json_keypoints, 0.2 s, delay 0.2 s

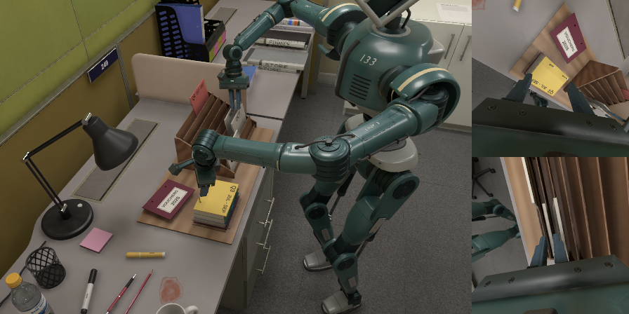R 381 -366 161, 5 35 -94, 84 -52 -15, 13. L 606 76 229, 8 -34 -94, -3 -94 33, 70. Base. Camera 703 883 1047, -18 -72 -67, -96 26 -2
{"right": {"points": [374.8, -407.6, 273.7, 367.2, -357.1, 163.8, 395.1, -374.4, 158.9]}, "left": {"points": [596.5, 115.9, 341.7, 604.5, 33.2, 244.1, 607.1, 118.0, 214.0]}, "base": [0.0, 0.0, 0.000]}

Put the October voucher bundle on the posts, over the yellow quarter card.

{"right": {"points": [373.6, -406.9, 265.6, 366.0, -356.2, 155.9, 393.8, -373.5, 150.9]}, "left": {"points": [596.3, 116.1, 341.9, 604.3, 33.5, 244.3, 607.0, 118.2, 214.2]}, "base": [-0.1, 0.2, 0.000]}
